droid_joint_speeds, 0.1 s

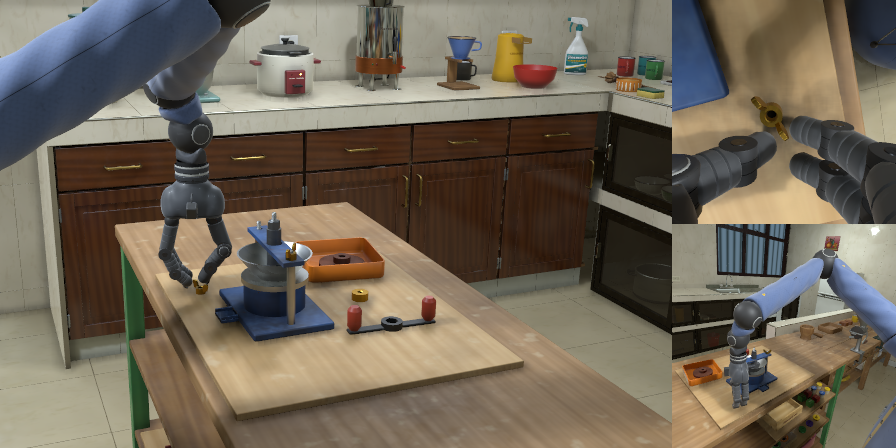R joints 122 8 -115 113 -60 22 35, 618 110 43, 0 0 -100, -93 36 0, 9, tips 0 -17 176, 15 14 178, -15 15 178. Torso joints 549. Base. Camera 207 -1338 616, 41 86 -30, 90 -43 2

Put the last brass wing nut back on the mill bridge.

[-0.02, 0.00, -0.01, 0.00, 0.00, -0.02, 0.00, 0.99, 0.000, 0.013, 0.000, 0.000, -0.018, -0.009, 0.000, -0.015, 0.000, 0.000, 0.000, 0.000, 0.00]
